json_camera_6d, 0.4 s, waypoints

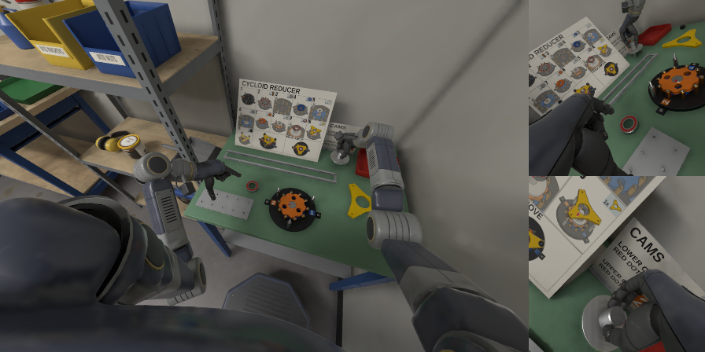R 344 -103 788, -1 59 81, 6 -81 59, 22, tips 15 27 124, 24 63 126, 6 65 125, -10 40 60, -21 40 54. L -132 34 613, 26 59 77, -70 66 -27, 72, tips 15 13 123, 15 -105 124, 6 -43 74, -10 -40 66, -21 -39 60. Base. Head 16 54. Camera 643, 0 -59 -81
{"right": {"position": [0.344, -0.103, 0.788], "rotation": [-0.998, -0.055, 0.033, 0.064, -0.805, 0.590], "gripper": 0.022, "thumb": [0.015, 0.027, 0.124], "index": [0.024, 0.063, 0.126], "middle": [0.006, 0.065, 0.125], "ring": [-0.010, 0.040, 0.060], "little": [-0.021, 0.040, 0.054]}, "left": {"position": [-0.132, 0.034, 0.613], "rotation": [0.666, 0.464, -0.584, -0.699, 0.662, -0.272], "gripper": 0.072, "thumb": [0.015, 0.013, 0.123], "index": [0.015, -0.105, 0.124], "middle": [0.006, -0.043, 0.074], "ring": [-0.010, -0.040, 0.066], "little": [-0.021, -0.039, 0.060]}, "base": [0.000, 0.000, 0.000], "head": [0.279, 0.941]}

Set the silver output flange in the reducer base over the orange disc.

{"right": {"position": [0.312, -0.108, 0.723], "rotation": [-0.998, -0.054, 0.037, 0.065, -0.806, 0.588], "gripper": 0.007, "thumb": [0.017, 0.054, 0.115], "index": [0.022, 0.049, 0.121], "middle": [0.006, 0.051, 0.120], "ring": [-0.010, 0.041, 0.057], "little": [-0.021, 0.042, 0.051]}, "left": {"position": [-0.132, 0.034, 0.612], "rotation": [0.664, 0.469, -0.583, -0.703, 0.658, -0.271], "gripper": 0.072, "thumb": [0.015, 0.013, 0.123], "index": [0.015, -0.106, 0.124], "middle": [0.006, -0.043, 0.074], "ring": [-0.010, -0.040, 0.066], "little": [-0.021, -0.039, 0.059]}, "base": [0.000, 0.000, 0.000], "head": [0.279, 0.941]}
